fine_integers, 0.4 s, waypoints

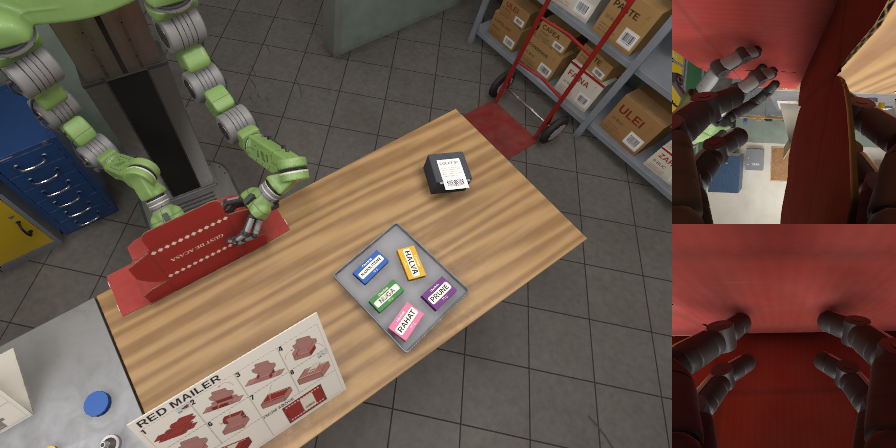R 576 -33 880, 77 9 -63, -11 99 0, 49, tips 19 -32 147, 18 33 147, -18 33 147, -18 -33 146. L 599 98 960, 6 -84 -54, 100 8 -2, 64, tips 19 42 146, 18 -38 147, -18 -38 147, -18 38 147. Base. Camera 1189 83 2009, -40 25 -88, 46 89 4
57623,-3314,88015,-1283,22486,644,4919,1860,-3199,14686,1842,3320,14672,-1842,3281,14665,-1842,-3261,14646,59939,9815,95965,15321,16811,-8586,6449,1891,4245,14638,1842,-3804,14669,-1842,-3807,14652,-1842,3798,14678,0,0,0

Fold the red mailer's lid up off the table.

57583,-3247,86671,-1292,22656,628,5541,1960,-3201,14686,1842,3935,14819,-1842,3311,14670,-1842,-3290,14651,58511,11159,93359,17506,14088,-6903,5822,1870,3591,14641,1842,-3828,14685,-1842,-3801,14681,-1842,3803,14694,0,10,4
